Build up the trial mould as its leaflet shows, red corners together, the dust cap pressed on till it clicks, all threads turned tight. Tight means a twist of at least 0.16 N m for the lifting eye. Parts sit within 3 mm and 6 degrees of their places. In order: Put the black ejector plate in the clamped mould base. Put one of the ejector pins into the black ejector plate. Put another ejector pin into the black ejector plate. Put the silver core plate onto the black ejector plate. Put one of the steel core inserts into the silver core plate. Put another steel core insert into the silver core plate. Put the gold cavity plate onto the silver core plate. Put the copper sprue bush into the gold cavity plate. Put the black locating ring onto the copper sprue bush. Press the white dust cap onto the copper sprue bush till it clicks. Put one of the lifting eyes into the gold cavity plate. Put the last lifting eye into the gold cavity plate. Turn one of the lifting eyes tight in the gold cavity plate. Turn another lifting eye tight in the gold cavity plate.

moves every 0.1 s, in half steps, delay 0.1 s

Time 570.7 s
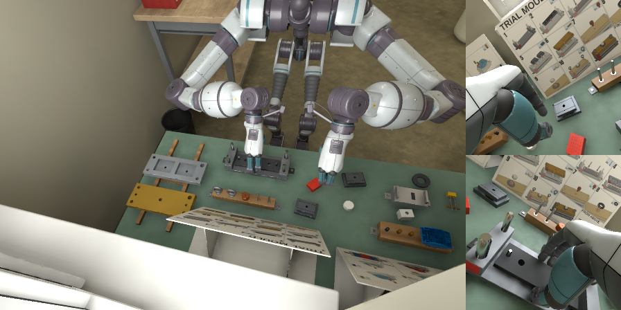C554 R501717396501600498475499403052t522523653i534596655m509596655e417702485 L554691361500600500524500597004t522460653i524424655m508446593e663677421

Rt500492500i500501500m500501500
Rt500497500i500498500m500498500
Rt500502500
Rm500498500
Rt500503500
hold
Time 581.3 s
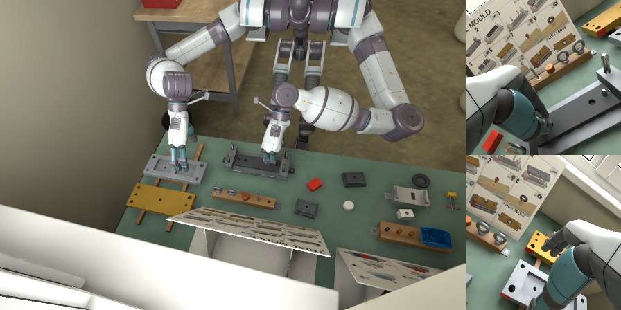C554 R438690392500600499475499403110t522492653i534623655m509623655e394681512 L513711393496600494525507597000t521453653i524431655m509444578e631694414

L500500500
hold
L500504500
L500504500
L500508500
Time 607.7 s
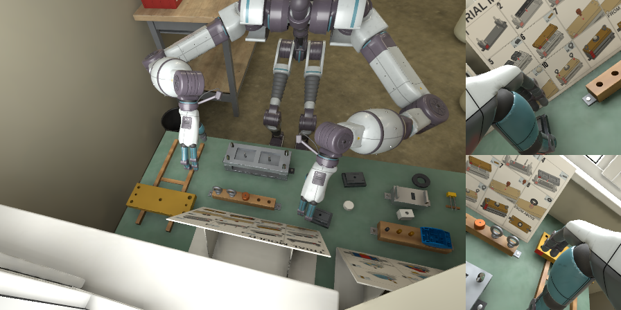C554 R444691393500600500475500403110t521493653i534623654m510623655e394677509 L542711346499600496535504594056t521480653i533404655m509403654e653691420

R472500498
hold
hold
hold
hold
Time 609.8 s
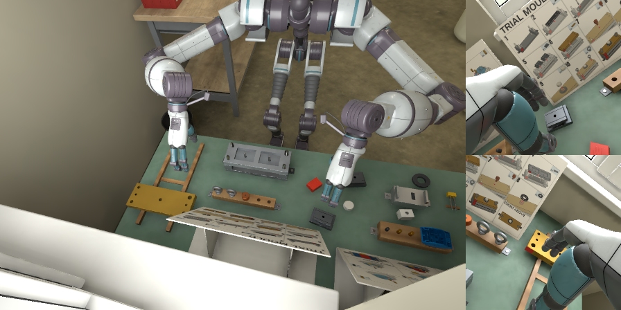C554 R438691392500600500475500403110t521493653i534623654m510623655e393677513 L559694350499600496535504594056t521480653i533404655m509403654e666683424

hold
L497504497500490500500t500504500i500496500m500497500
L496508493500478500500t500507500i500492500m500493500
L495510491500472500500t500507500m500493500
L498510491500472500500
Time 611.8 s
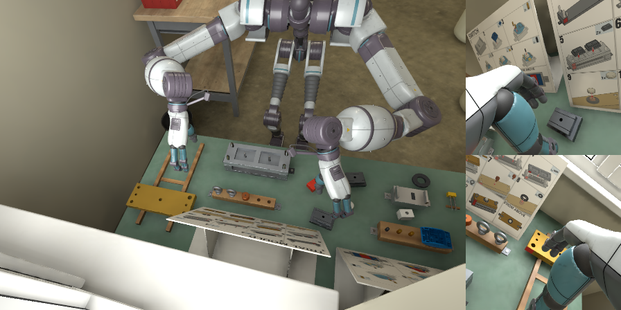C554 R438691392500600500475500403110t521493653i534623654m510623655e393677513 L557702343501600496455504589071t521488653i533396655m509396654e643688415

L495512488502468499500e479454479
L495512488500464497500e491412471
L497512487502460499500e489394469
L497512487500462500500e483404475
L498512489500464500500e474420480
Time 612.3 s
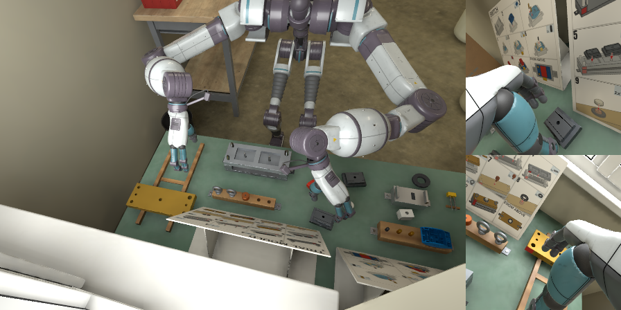C554 R438691392500600500475500403110t521493653i534623654m510623655e393677513 L556705340503600497430504571071t521488653i533396655m509396654e637674409

L498512491500470500500e474438485
L498510491500474500500e474452488
L496510493500478500500e477464491
L498510494500480500500e478472493
L498508494500484500500e482478494
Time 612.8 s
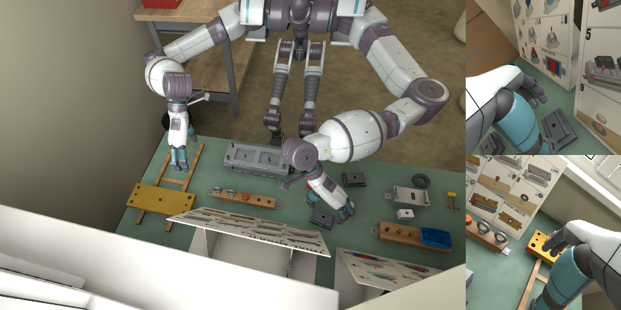C554 R438691392500600500475500403110t521493653i534623654m510623655e393677513 L555708337504600497415505552071t521488653i533396655m509396654e631659406

L499506496500488500500e486484496
L499506498500492500500
L499508498e493488498
L500510500e496484498
L500508500e499482498
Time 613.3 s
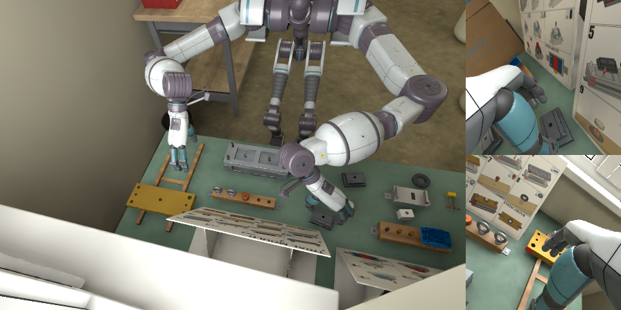C554 R438691392500600500475500403110t521493653i534623654m510623655e393677513 L555711337504600497411505545071t521488653i533396655m509396654e628655405

L500504500501500502500e499490498
hold
hold
hold
L503512503t500497500i500502500m500502500e503490500
L507524505t500495500i500505500m500505500e503482500
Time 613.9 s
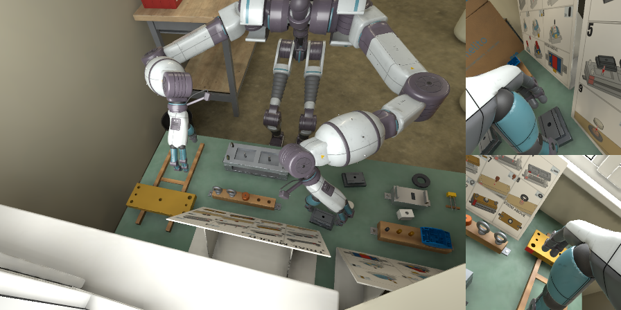C554 R438691392500600500475500403110t521493653i534623654m510623655e393677513 L555711337504600498411504545071t521488653i533396655m509396654e628653405

L507526505t500494500e503482500
L501522502500498500500i500505500m500505500e497486500
L500518500t500496500i500502500m500502500e497488500
L499512498t500501500e497488500
L500508500t500498500i500501500m500501500e497484500
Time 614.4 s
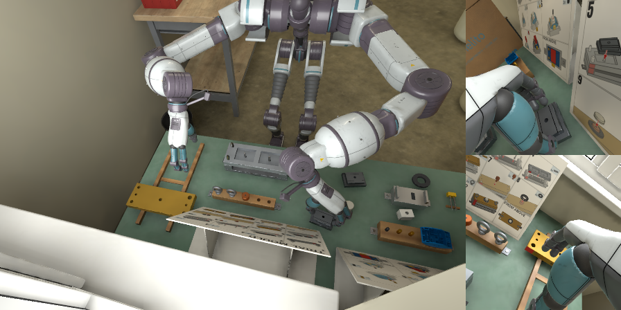C554 R438691392500600500475500403110t521493653i534623654m510623655e393677513 L556717337504600498410504544059t521482653i533402655m509402654e628649405

L500506500t501493500i500503500m500503500e497484500
L501508502t501490499i500505499m500505499e497482500
L501510502t500499500i500499500m500501500e497486500
hold
hold
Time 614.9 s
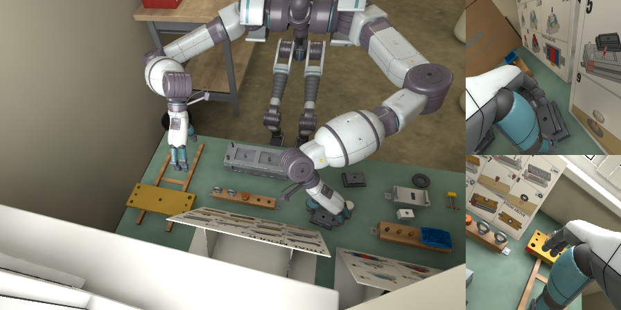C554 R438690392500600500475500403110t521493653i534623654m510623655e393677513 L556718337503600498410504544058t522481653i534404654m509402654e627645405

hold
L502508499t500500501i500503500m500501500
Li500505500
hold
Lt500495500i500501500m500502500
Lt501485498i500505499m500507498
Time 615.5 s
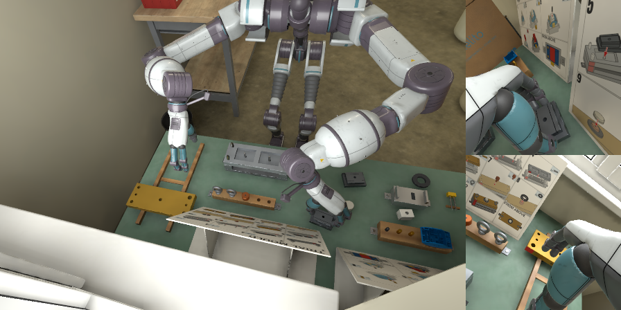C554 R438690392500600500475500403110t521493653i534623654m510623655e393677513 L556718337503600498410503544058t521482654i533405655m509403655e627645405

Lt502475495i499510498m500511497
Lt502473495i499512498m499513497
Lt502473495i499513498m499515496
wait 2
L500502500e494488500
L500494500e494482500
L500488500e496474501
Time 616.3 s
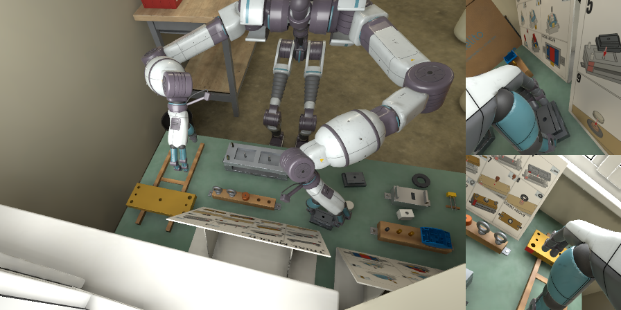C554 R438690392500600500475500403110t521493653i534623654m510623655e393677513 L556718337503600498410503544055t521480653i533406654m509402655e627644405

L500476503e496472501
L492448509499498498500e493452504
L483422523499496498500e481424506
Re500498500 L467408542499494498500e469396511
L456410556500492500500e458388515
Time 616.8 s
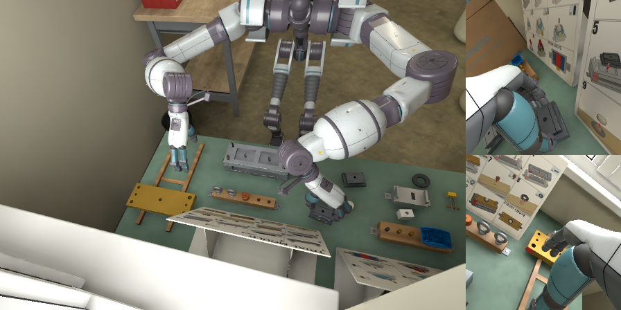C554 R438691392500600500475500403110t521493653i534623654m510623655e393677512 L554708340504600498409504542055t521480653i533406654m509402655e625634405

L445424571502492499500e455410515
L439438579502492499500e449418518
L434456586502492499500e447438515
L430462587502492499500e444454512
L428478591503490500500e435454514
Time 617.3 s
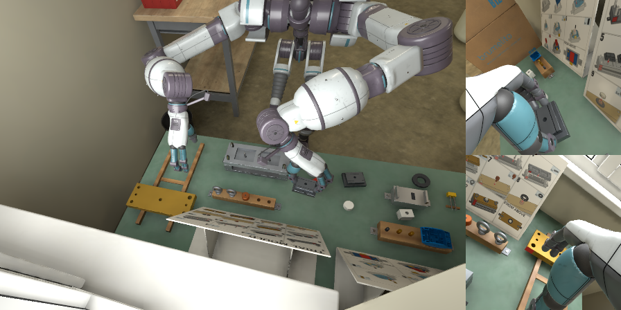C554 R438691392500600500475500403110t521493653i534623654m510623655e393676513 L539693359504600497407505535055t521480653i533406654m509402655e614611409

L428488591503492500500e432460514
L428492594502492499500e433474511
L428496594502492499500e437490507
L430498587501492502500e439496506
L438502578501492502500e443502504
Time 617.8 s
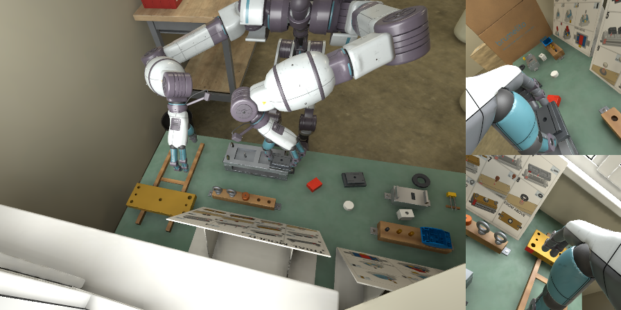C554 R438691392500600500475500403110t521493653i534623654m510623655e393676513 L521691382505600498404505528055t521480653i533406654m509402655e598604412

L455512558503494500500e456510501
L473522536503496500500e469516498
L489522515e486514496
L497512505e497508497
L498502501e499504498
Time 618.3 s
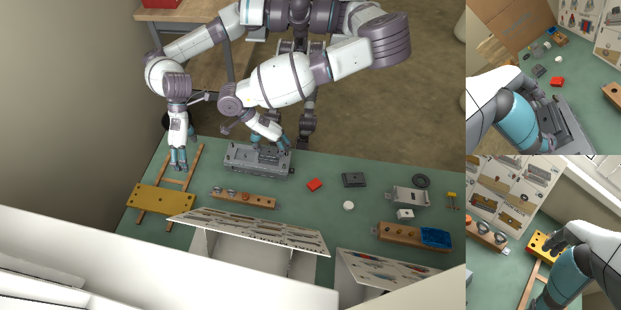C554 R438691392500600500475500403110t521493653i534623654m510623655e393677513 L513696392505600499403505525055t521480653i533406654m509402655e588606412

hold
hold
hold
L504500505495498504500
L507506508492498507500
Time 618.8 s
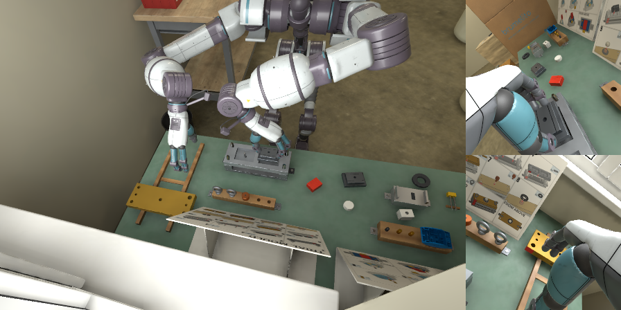C554 R438691392500600500475500403110t521493653i534623654m510623655e393676513 L513696393504600499403504525055t521480653i533406654m509402655e588607412

L505510506495498507500
L503512503
L500514500
L500512500
L500506500
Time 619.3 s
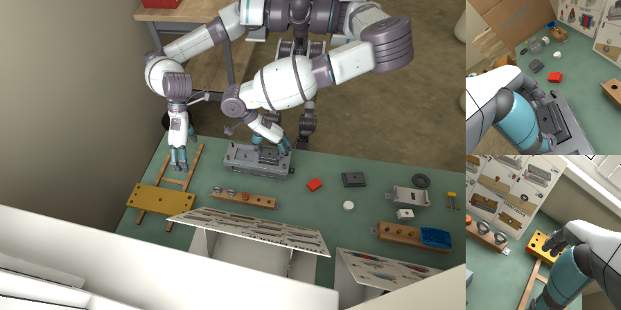C554 R438691392500600500475500403110t521493653i534623654m510623655e393677513 L513701393501600496403502524055t521480653i533406654m509402655e590608411

L498502501
L500502503
L501506502
L501510502
L500512500
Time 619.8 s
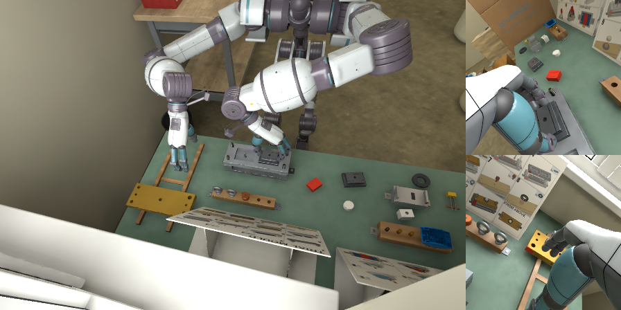C554 R438691392500600500475500403110t521493653i534623654m510623655e393676513 L514703393501600496403502524055t521480653i534406654m509402655e590610411

hold
hold
hold
L500496500
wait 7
Lt503474495i499512498
L500500500t501488498i499506499m500507498
Lt500501500i500499500m500499500
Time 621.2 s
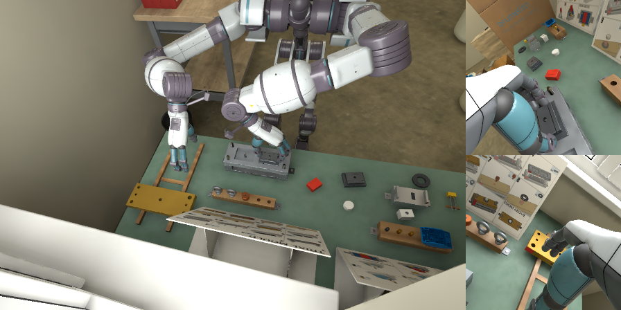C554 R438691392500600500475500403110t521493653i534623654m510623655e393677513 L513704393501600497403502524055t521480653i534406654m509402655e590611410

hold
Lt500501500
Li500499500m500498500
Lt500501500m500497500
Lt500506500i500494500m500493500
Lt500508500i500493500m500491500
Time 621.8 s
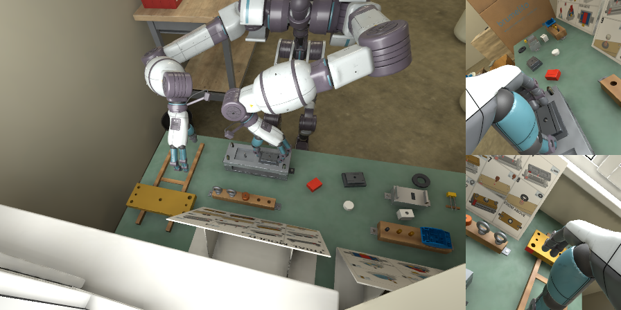C554 R438691392500600500475500403110t521493653i534623654m510623655e393677513 L513704393501600496403502524061t521483653i534403655m509400655e590611410

Lt500505500i500495500m500492500
Lt500501500m500494500
L501490502
L500478503t501498500m500497500
L507462502499508498500t501495500i500504500m500504500
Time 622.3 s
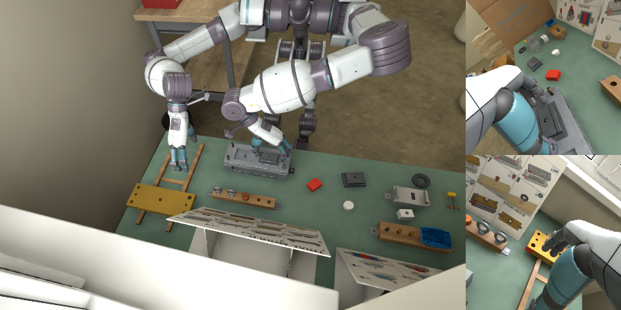C554 R438691392500600500475500403110t521493653i534623654m510623655e393677513 L513703393501600496403502524073t521488653i534397655m509391654e590611410

L519452497499522498500t500495500i500505500m500509500
L539456490499534498500t500495500i500505500m500512500
L562474483502538499500t500496500i500504500m500505500e582466509
L581490480502540499500m500504500
L588496476499540498500m500501500
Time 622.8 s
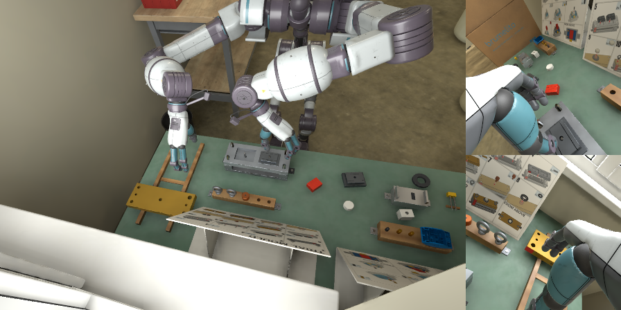C554 R438691392500600500475500403110t521493653i534623654m510623655e393677513 L523694391501600496411503546059t522482653i534403655m509401655e600604412

L589498478499540498500t500494499i500504499m500504499e614490512
L589500478500538500500t500501500i500501500m500501500e616492518
L589504478502538499500t500501500i500499500m500501500e618498522
L588506476499538498500e623516523
L587512478499540498500e633544522
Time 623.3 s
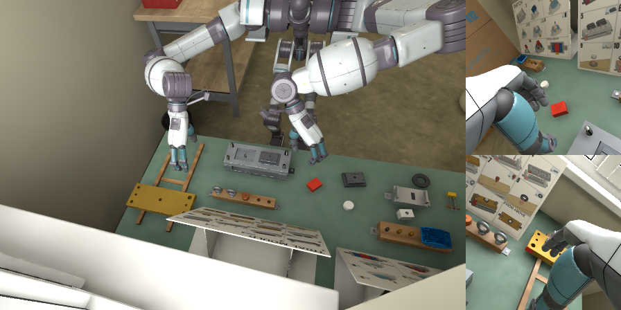C554 R438691392500600500475500403110t521493653i534623654m510623655e393676513 L545694385501600496433503574056t522480653i534404654m509403654e630601416

L587516478500540500500e640562527
L588520476500538500500e638572534
L588520476499538498500e636574544
L587522478499538498500e632586552
L587524478500540500500e630574567
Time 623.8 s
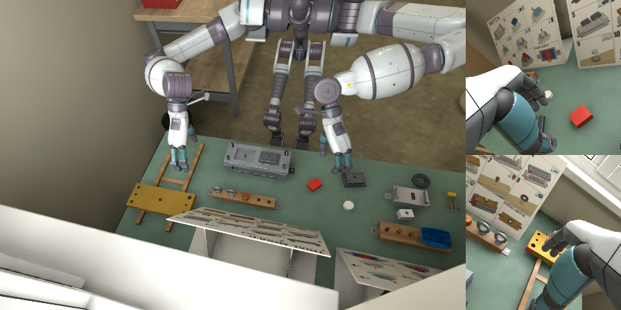C554 R438690392500600500475500403110t521493653i534623654m510623655e393676513 L567698379501600496462505593056t521480653i534404654m509404654e664615423

L587532478500540500500e615560575
L582536479500540500500e602548578
L569540482500534500500e580540568
L552540487498526501500
L529534491498514501500
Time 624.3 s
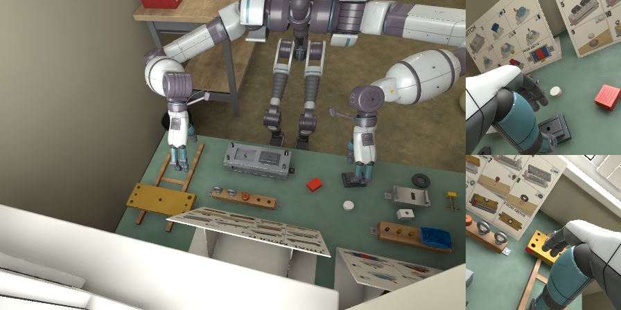C554 R438690392500600500475500403110t521493653i534623654m510623655e393677513 L587707374501600496495504600056t521480653i534404654m509404654e691630440

L512522495
L503510497
L500504500500500500500
L500502500
hold
hold
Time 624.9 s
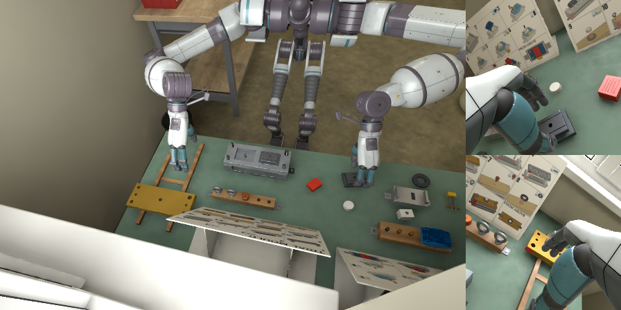C554 R438690392500600500475500403110t521493653i534623654m510623655e393677513 L590711373500600495499505600056t521480653i534404654m509404654e695634444

L500508500t500496500i500503500m500504500
L501520502501502502500t500497500i500501500m500501500
L501526502t500490499i500504500m500504499
L501524502500502500500t500499500i500502500m500502500
L500518500t500497500i500505500m500504500
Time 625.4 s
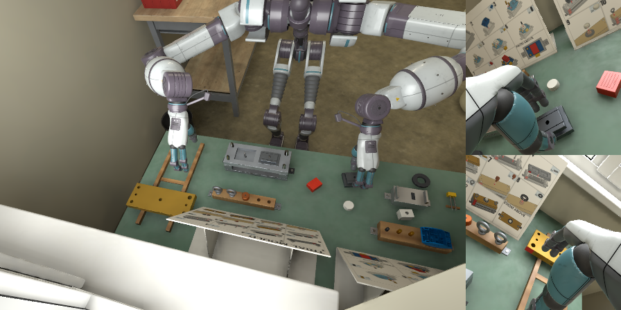C554 R438691392500600500475500403110t521493653i534623654m510623655e393677513 L590715374500600496500504600047t522474653i534407654m509407654e695635444

L498514501t500498500i500502500m500501500
L500510500t501487498i500506499m500505499
L500508500t500502500i500501500m500502500
L502508499t500496500i500502500m500502500
L500510497t500495500i500503500m500502500
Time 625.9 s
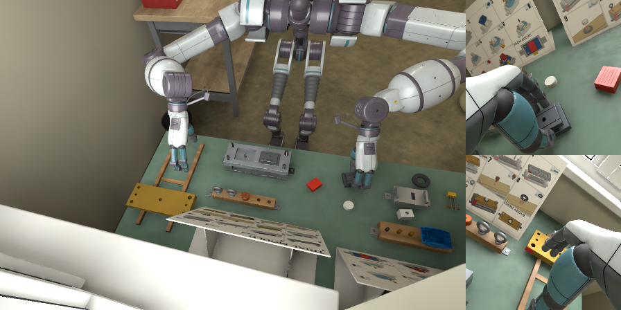C554 R438690392500600500475500403110t521493653i534623654m510623655e393677513 L590718374500600496500504600042t522473653i534410654m509410654e695637443

Lt500493499
L500506500i500503500m500503500
Lt501495500
Lt501488498i499506499m499506498
Lt502479495i499510498m499511497
Lt503475493i499512497m499512496
Lt503474493i499513497m500513496
Lt503475494m500514496
hold
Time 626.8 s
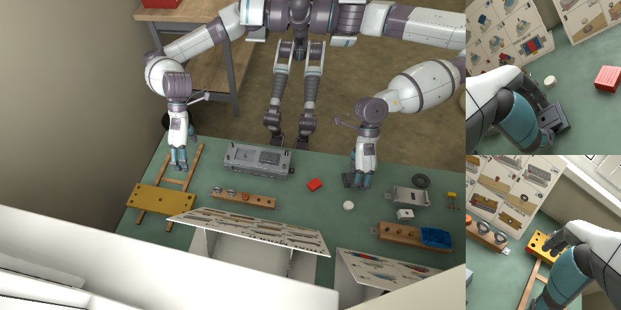C554 R438690392500600500475500403110t521493653i534623654m510623655e393677513 L590718374500600496500504600039t521471653i534412654m509411655e695637443

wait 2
L500500500
L500494500
L500488500e504490505
L497476500e504486505
L486448502498502501500e494478500
L470426508500504500500e489472494
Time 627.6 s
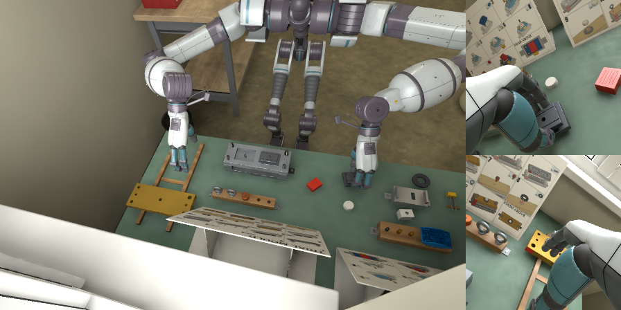C554 R438691392500600500475500403110t521493653i534623654m510623655e393677512 L590716374500600496500504600039t521471653i534412654m510411655e695636444

L448410513500506500500e477460483
L429416519500508500500e462466469
L411434522500508500500e448480452
L402454524500508500500e436478444
L396466527500508500500e425470441
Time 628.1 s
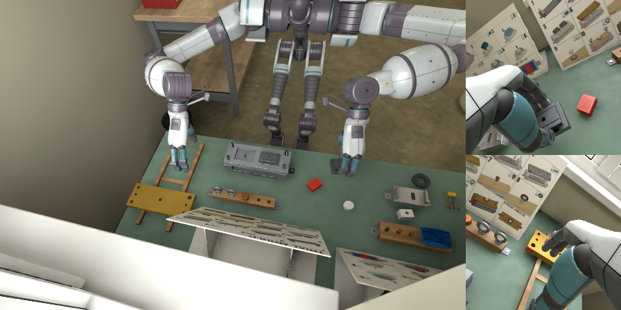C554 R438690392500600500475500403110t521493653i534623654m510623655e393677513 L573698378499600496506504600039t521471653i534412654m510411655e688629438

L393468526500506500500e413466440
L392472528500506500500e413468443
L392476528500508500500e406470447
L393482526500508500500e404472451
L393486526500508500500e400474455
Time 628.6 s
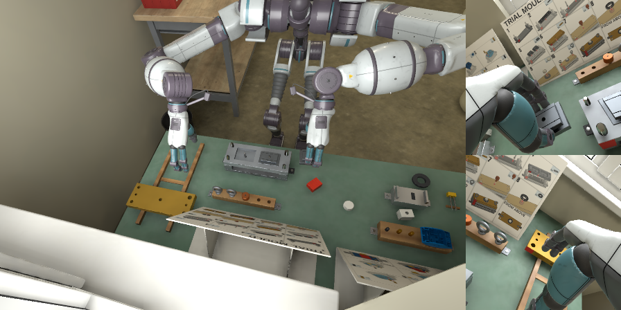C554 R438691392500600500475500403110t521493653i534623654m510623655e393676513 L546692385500600496512504599039t521471653i534412654m510411655e666621423

L392490528498508501500e398478459
L390494529500506503500e393482463
L390496529501506502500e393488466
L392496528500508500500e390490471
L392494528498508501500e390492477
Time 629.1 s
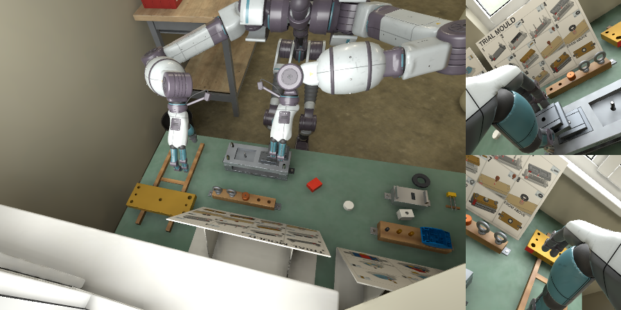C554 R438691392500600500475500403110t521493653i534623654m510623655e393676513 L518691391499600496518504598039t521471653i534412654m510411655e640616413

L393496529498508501500e394496481
L399498527t504475493m499515494e400496486
L412502524501506502500e413500491
L437512515e438508493
L464522510498504501500e461514494
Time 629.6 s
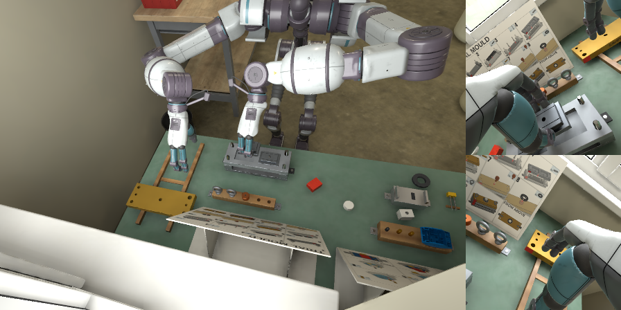C554 R437691392500600500475500403110t521493653i534623654m510623655e393676513 L493692398499600496523504597039t522471653i534412654m510411655e614615408

L487520503e483512496
L497512503e496506498
hold
hold
hold
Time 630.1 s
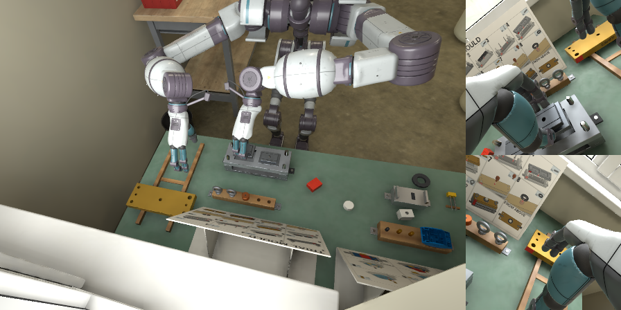C554 R438691392500600500475500403110t521493653i534623654m510623655e393677513 L490696399499600496525505597039t522471653i534412654m510411655e608618407

hold
L502500499502502499500
L500506500503502495500
L500512500
L500514503
L503514500
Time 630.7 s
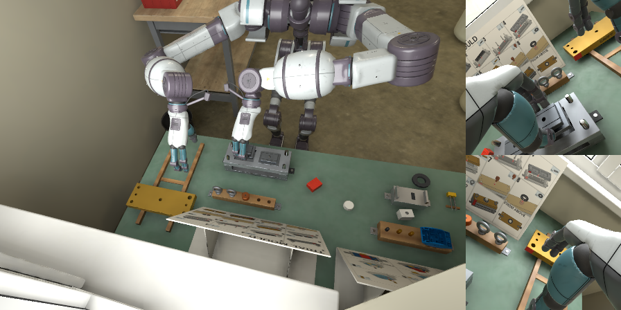C554 R438691392500600500475500403110t521493653i534623654m510623655e393677513 L490698399501600497526503597039t522471653i534412654m510411655e607618407

L503510500
L500506500
L498504501
L498504501
L501506502
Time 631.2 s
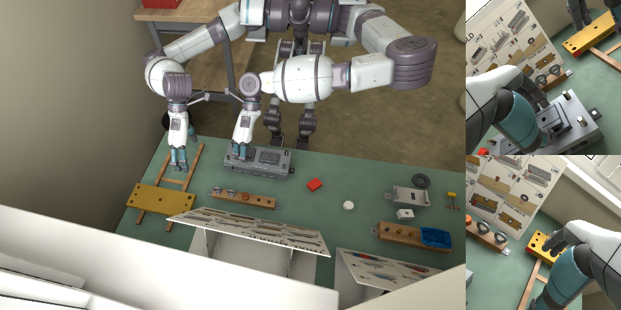C554 R438691392500600500475500403110t521493653i534623654m510623655e393677513 L490702399501600497526503597039t522471653i534412654m510411655e607621406

L501508502e497502500
L500512500e494504500
L498506501e497500500
hold
hold
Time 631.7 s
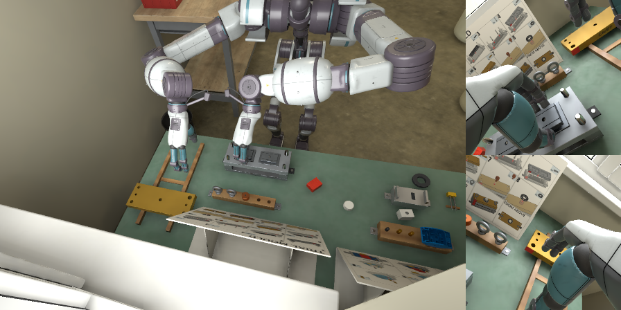C554 R438691392500600500475500403110t521493653i534623654m510623655e393676513 L490704399501600497526502597039t522471653i534412654m510411655e607622406

hold
L500496500
hold
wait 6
R496502495 Lt502476494i498511498m499514495
R475510471 L500500500500500500500t501489498i499505499m499507498
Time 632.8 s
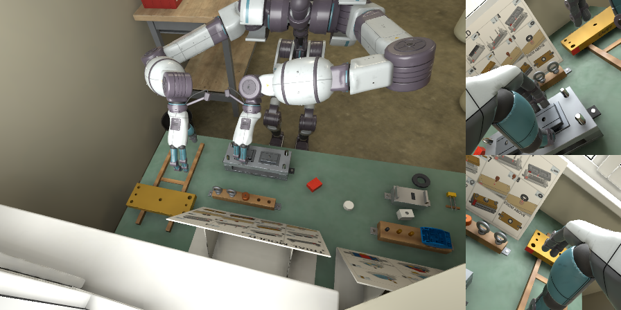C554 R438691392500600500475500403110t521493653i534623654m510623655e393676513 L490704399501600497526502597039t522471653i534412654m509411655e607622406

R451522444 Lt500501500i501500500m501500500
R437530428 Li501500500m500499500
R434532424 Lt500501500i500500499m500499500
R436530423 Lt500501500i500499500m500498500
R434530424e518504460 Lt500501500i500498500m500498500
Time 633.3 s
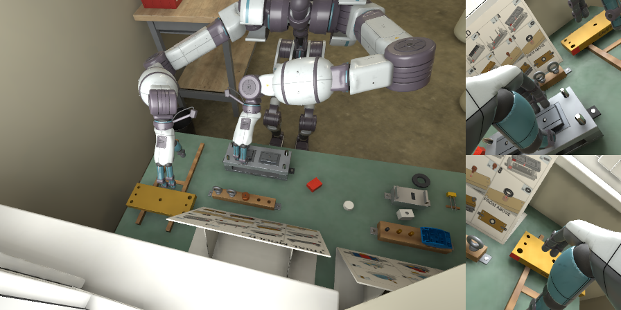C554 R425697377501600501475501403110t521493653i534623654m510623655e396679506 L490704398501600497526502597042t522473653i534411654m509410655e607622406

R436530423e520502459 Lt500506500i500495500m500495500
R436530426496502501500e521502458 L500498500t500506500i499494500
R449532441 L500486500t499506500i499497500
R465530459 L503470500t499502500i500499500
R483522480 L514454498500494500500
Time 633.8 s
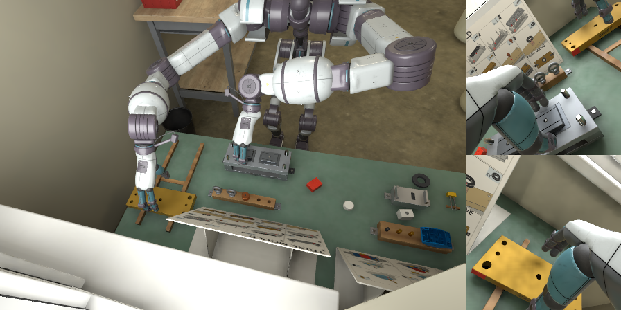C554 R410705360501600501475501403110t521493653i534623654m510623655e401680496 L490702398501600497526502597054t522479653i533405654m509405655e607621406

R493512492 L529448494500488500500e523470509
R500506500 L556460486501482502500e548476509
L581478480501482502500e570482511
L602492475501480502500e587494512
L608496472502480499500e591500514
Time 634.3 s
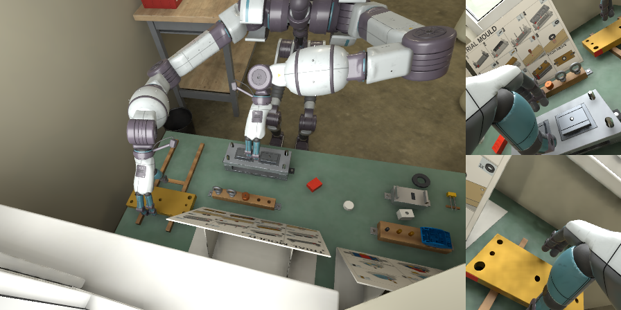C554 R408707359500600500475500403110t521493653i534623654m510623655e402681494 L503693395500600498514502599054t521480653i534405654m509405655e616616408

L610496471502480499500e591506516
L608498472502480499500e592504521
L608496472502480499500e590504525
L608498472502480499500e589502529
L605496472502480499500e587508530
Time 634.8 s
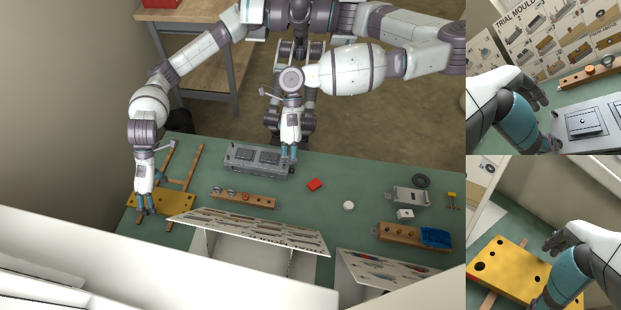C554 R408707358500600500475500403110t521493653i534623654m510623655e402681494 L531692388500600499496501600054t521480653i534405654m509405655e641617413

L607496474502480499500e588508535
L608498472502480499500e587508539
L608496472500480500500e585508543
L608496472500480500500e581514544
L601496476502480499500e574514542
